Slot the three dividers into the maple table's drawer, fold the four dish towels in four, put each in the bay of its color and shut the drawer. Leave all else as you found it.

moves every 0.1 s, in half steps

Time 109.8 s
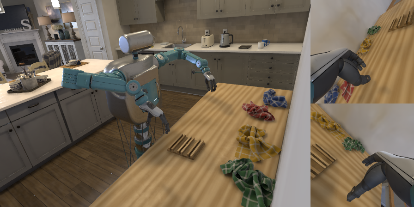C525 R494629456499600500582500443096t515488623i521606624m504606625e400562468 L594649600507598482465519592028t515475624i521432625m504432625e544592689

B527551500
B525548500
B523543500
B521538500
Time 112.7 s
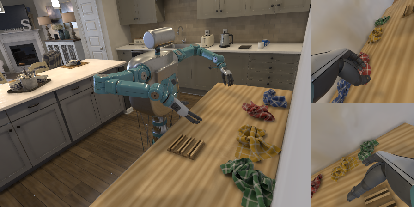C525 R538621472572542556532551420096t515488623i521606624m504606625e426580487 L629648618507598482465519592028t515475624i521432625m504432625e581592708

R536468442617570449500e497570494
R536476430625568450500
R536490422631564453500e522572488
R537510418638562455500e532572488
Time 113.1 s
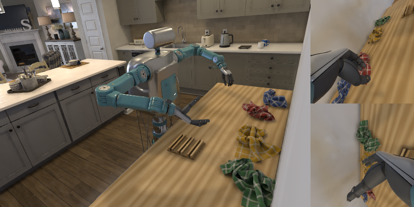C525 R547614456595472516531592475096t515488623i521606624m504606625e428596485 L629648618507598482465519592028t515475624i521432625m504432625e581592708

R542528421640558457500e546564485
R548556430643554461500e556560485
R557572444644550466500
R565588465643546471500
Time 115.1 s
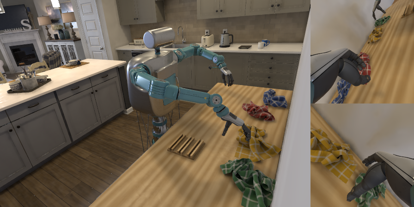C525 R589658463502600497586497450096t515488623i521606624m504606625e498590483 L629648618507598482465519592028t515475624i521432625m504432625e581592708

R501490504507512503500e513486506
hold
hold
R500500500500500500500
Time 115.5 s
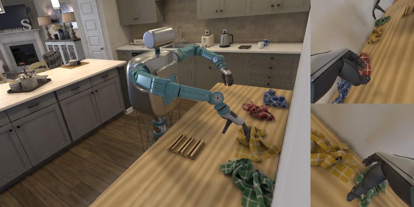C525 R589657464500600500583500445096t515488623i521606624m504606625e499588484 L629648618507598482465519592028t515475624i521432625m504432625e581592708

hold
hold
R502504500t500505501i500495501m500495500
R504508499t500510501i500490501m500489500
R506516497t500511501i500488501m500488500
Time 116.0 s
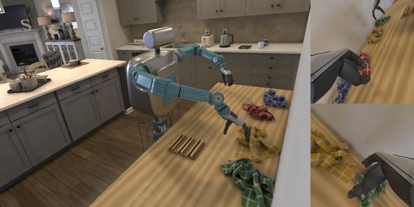C525 R590658463500600500583500445088t515495624i521598626m504599625e499589484 L629648618507598482465519592028t515475624i521432625m504432625e581592708

R507522497t500512500i500488500m500488500
R509526494t500512500i500489500m500488500
R511528494t500512500i500489500m500488500
R511528494t500513500i500489500m500488500
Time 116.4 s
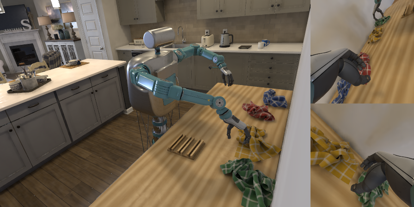C525 R592664462500600500583500445059t515510624i521583626m504584625e502593486 L629648618507598482465519592028t515475624i521432625m504432625e581592708

R509528494500500500500t500512500i500489500m500488500
R509526494t500510500i500489500m500488500
R511526496t500508500i500494500m500495500
R511528494t500502500i500496500m500496500
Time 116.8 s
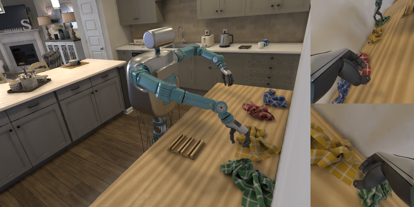C525 R594669461500600500583500445036t515521624i521572626m504572625e506597488 L629648618507598482465519592028t515475624i521432625m504432625e581592708

R509528494500500500500t500503500i500498500
R507528495t500502499i500496499m500497499
R507524497t500501500i500499500m500499500
R504524497t500501500
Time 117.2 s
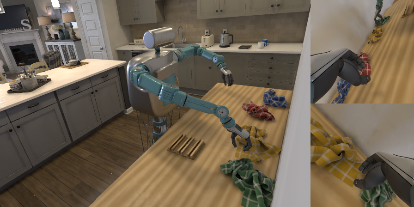C525 R595675460500600500583500445031t515523624i521569625m504570625e509602491 L629648618507598482465519592028t515475624i521432625m504432625e581592708

R504522497
R502524500
R500522500
R500522500
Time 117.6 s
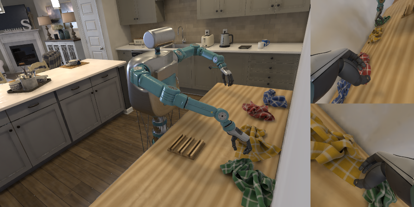C525 R596680460500600500583500445031t515524624i521570626m504570625e510606493 L629648618507598482465519592028t515475624i521432625m504432625e581592708

R500520500
R500520500
R500518500
R500514500
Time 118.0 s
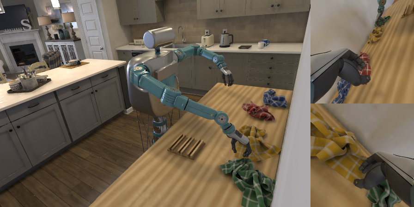C525 R596684460500600500583500445031t515524624i521570626m504570625e511609494 L629648618507598482465519592028t515475624i521432625m504432625e581592708

R500508500
R500504500
hold
hold
R500502500
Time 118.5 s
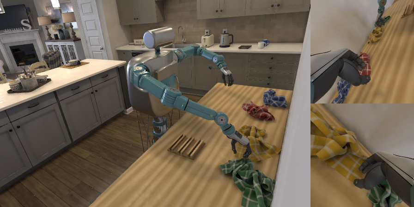C525 R596685460500600500583500445031t515524624i521570626m504570625e512610495 L629648618507598482465519592028t515475624i521432625m504432625e581592708

R500504500
R500506500
R500508500
R500508500
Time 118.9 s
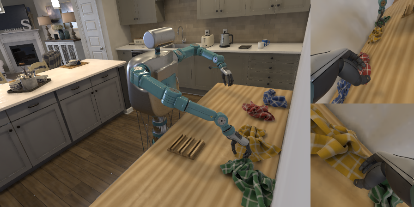C525 R596686460500600500583500445031t515524624i521570626m504570625e512611495 L629648618507598482465519592028t515475624i521432625m504432625e581592708

R500506500
R500506500
R500508500
Ri500501500m500501500
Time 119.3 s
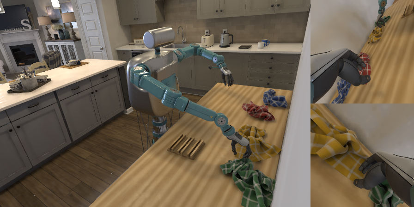C525 R596687460501600500583499445030t515524624i521569625m504569625e512611496 L629648618507598482465519592028t515475624i521432625m504432625e581592708

R498508500
hold
Ri500502500m500502501
hold
Ri501502500
Rt500499500i501502500
Rt500504500i500497500m500496500
hold
Rt500505500m500496500
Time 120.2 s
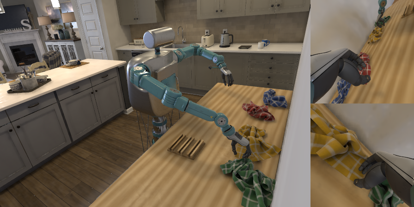C525 R596687460500600500583500445027t515525625i521568625m504566625e512611496 L629648618507598482465519592028t515475624i521432625m504432625e581592708

Rt500505500i500496500m500496500
Rt500505500m500496501
Rt500506500i500496501m500496501
Rt500507499i500496500m500495500
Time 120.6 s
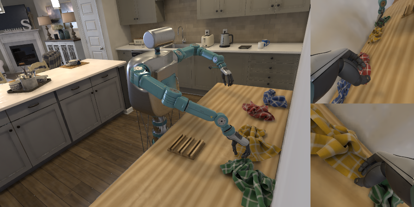C525 R596686460500600500583500445019t515529625i521564626m504562625e512611496 L629648618507598482465519592028t515475624i521432625m504432625e581592708

Rt500506500i500495500m500495500
Rt500506500i500494500m500495500
Ri500495500m500495500
Rt500507500i500494500m500495500
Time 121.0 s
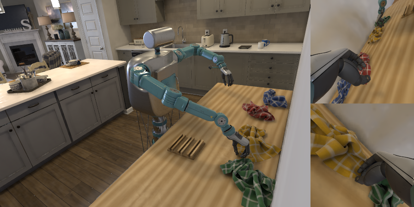C525 R596686460501600500583499445008t515534625i521558626m504556625e512611496 L629648618507598482465519592028t515475624i521432625m504432625e581592708

Rt500507500i500493500m500494500
Rt500507499i500494500m500495500
Rt500509499i500492499m500494500
Rt500509499i500492498m500494500
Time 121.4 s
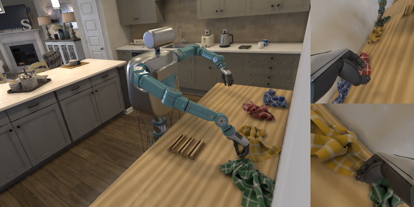C525 R596686460501600500583499445000t515538626i521553626m504551626e512611496 L629648618507598482465519592028t515475624i521432625m504432625e581592708

Rt500506499i500496499m500499499
R496510501t500512496i499491497m500496498
Rt501519493i498487495m500494496
Rt502523491i498485494m501492496
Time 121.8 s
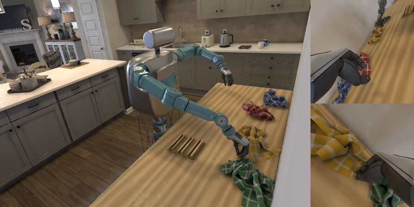C525 R596686460500600500583500445000t515539626i521551626m504549625e512611496 L629648618507598482465519592028t515475624i521432625m504432625e581592708

hold
R498506498
hold
R498508500
hold
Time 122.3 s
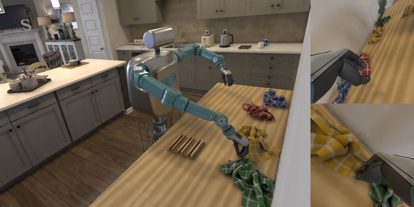C525 R596686460500600500583500445000t516539626i522551626m505549625e512611496 L629648618507598482465519592028t515475624i521432625m504432625e581592708

hold
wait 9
R498504500
R498498500
R496484501
